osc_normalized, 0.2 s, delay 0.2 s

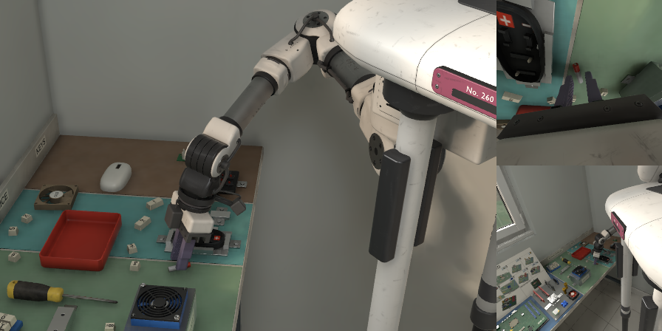R 520 282 26, 6 27 -96, -96 26 1, 23. Base. Camera -424 853 901, 67 -53 -52, -61 -79 1

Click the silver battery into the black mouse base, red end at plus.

[0.000, -0.002, -0.003, 0.000, 0.000, 0.000, 0.58, 0.000, 0.000, 0.000]
